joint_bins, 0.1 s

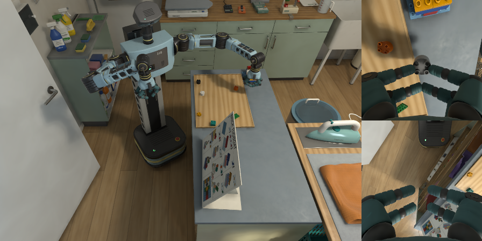R joints 109 47 -78 105 111 -111 -27, 414 -178 1146, 0 0 -100, 0 100 0, 19, tips 19 -18 109, 19 17 109, -19 17 109, -19 -17 109. L joints 79 73 -77 69 -94 90 44, 480 546 943, 1 0 -100, 66 75 1, 20, tips 19 18 108, 19 -18 108, -19 -6 108, -19 6 108. Torso joints 685. Base. Camera 1356 -494 2037, -59 32 -75, 50 86 -3

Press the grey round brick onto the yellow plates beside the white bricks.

128 128 128 128 128 128 128 43 128 128 128 128 128 128 128 128 128 128 128 128 128 134 130 123 129 129 125 12 128 128 128 128 128 128 128 128 128 128 128 128 128 128 128 128
